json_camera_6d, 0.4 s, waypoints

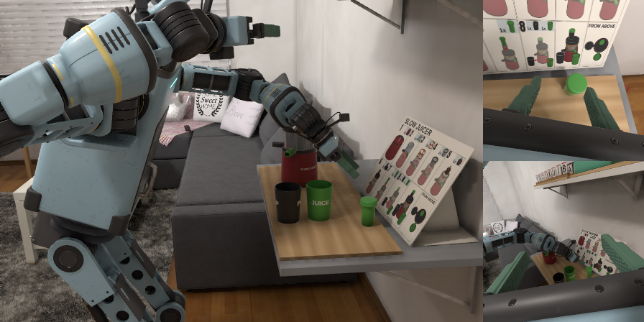R 11 -245 918, 52 -21 83, 85 4 -52, 110. L 329 26 1385, 70 72 6, -23 29 -93, 66. Base. Camera 1356, -4 -95 -30
{"right": {"position": [0.011, -0.245, 0.918], "rotation": [-0.070, -0.977, -0.199, 0.854, 0.044, -0.519], "gripper": 0.110}, "left": {"position": [0.329, 0.026, 1.385], "rotation": [0.681, -0.635, -0.366, -0.225, 0.293, -0.929], "gripper": 0.066}, "base": [0.000, 0.000, 0.000]}

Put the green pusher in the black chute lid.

{"right": {"position": [0.011, -0.246, 0.918], "rotation": [-0.071, -0.977, -0.200, 0.854, 0.044, -0.519], "gripper": 0.110}, "left": {"position": [0.344, 0.064, 1.353], "rotation": [0.659, -0.625, -0.418, -0.297, 0.294, -0.908], "gripper": 0.066}, "base": [0.000, 0.000, 0.000]}
